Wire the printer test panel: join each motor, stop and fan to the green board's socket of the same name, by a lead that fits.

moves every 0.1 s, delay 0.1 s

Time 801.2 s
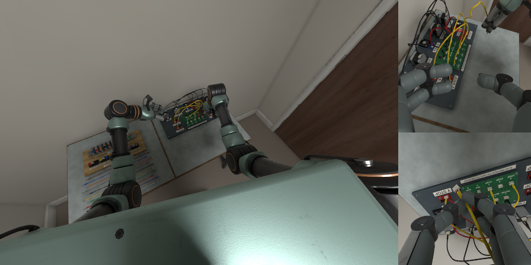C559 R515664381490596526403496478000t500494647i512504649m488502647e540617290 L457637359562563547566492425029t500524629i512477630m488477630e438622258

R507512491506511512500 L491499488501499502500
R507509491505510512500 L492499488501499502500
R507508489505510513500 L492498487501499503500
R507506488505511513500 L492498486501499503500
R506505487505511513500 L492497487501499503500
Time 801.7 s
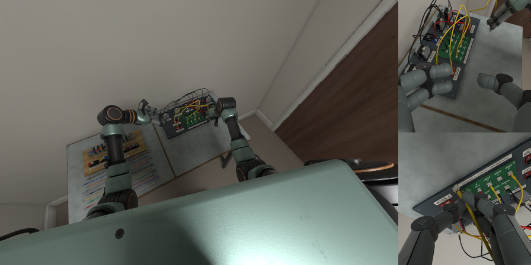C559 R518670377475589538403475495000t500494647i512504649m488502647e550624278 L452637353558565549567497426029t500524629i512477630m488477630e435625251

R506502487504510514500 L493498487
R505500487504509513500 L493498487501499502500
R504498491502505508500
R501499496501502503500 L499499496500500501500
hold
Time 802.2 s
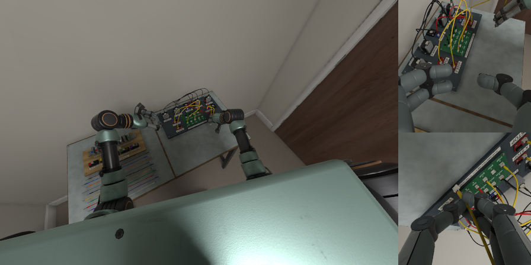C559 R521670372465581548410457507000t500494647i512504649m488502647e558628267 L449636349555566551568500427029t500524629i512477630m488477630e433626246

L500499500
R500499499
hold
hold
L501499499
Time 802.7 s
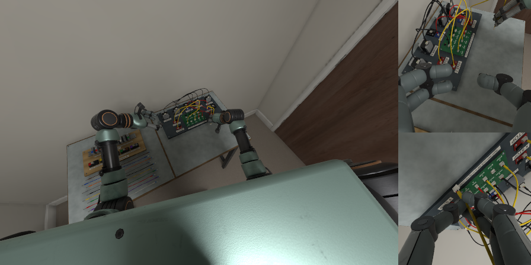C559 R521671372466581548410457507000t500494647i512504649m488502647e558628266 L449636348555567551568500427029t500524629i512477630m488477630e433626246

hold
hold
hold
L500499499
R500500499
R501503499
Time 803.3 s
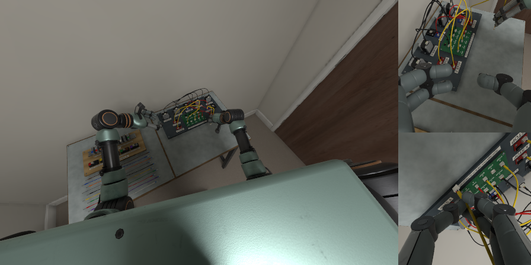C559 R520671372466581548410457507000t500494647i512504649m488502647e558628266 L449636349555567551568500427029t500524629i512477630m488477630e433626246

R501507499
R500509499
R500507499
R500503499
hold
